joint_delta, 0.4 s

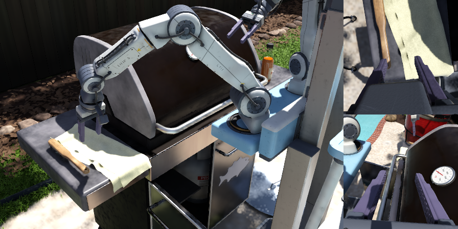R joints 23 1 128 55 91 39, 542 -81 1221, -2 90 -43, 99 7 10, 54. L joints 56 36 89 22 49 -72, 623 575 1025, 31 -4 -95, -5 -100 3, 50. Torso joints 752. Camera -244 1031 1673, 62 -59 -52, -69 -72 0

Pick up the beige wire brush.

R508479533492481552500 L470648335562465516499
